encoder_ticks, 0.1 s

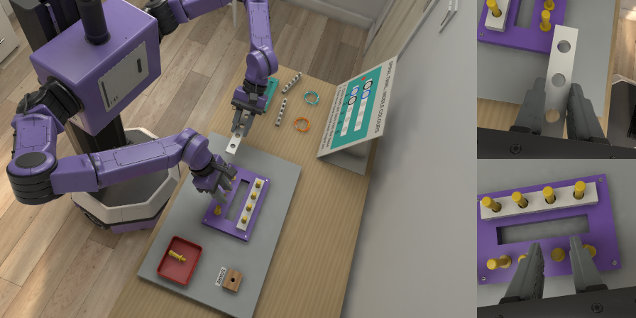R joints 124 39 64 107 -71 -71 -106, 571 -113 89, 49 11 -86, 24 -97 1, 32. L joints 123 48 68 107 108 67 -47, 498 77 116, 12 -53 -84, -98 -21 0, 27. Torso joints 572. Base. Camera 745 -526 1057, -18 47 -86, 83 54 12
3463,2493,2774,3262,1244,1236,838,32,3449,2595,2822,3265,3278,2815,1518,27,572,0,0,2048

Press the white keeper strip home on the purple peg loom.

3483,2525,2802,3205,1321,1183,753,50,3444,2573,2827,3250,3281,2809,1527,15,572,0,0,2048
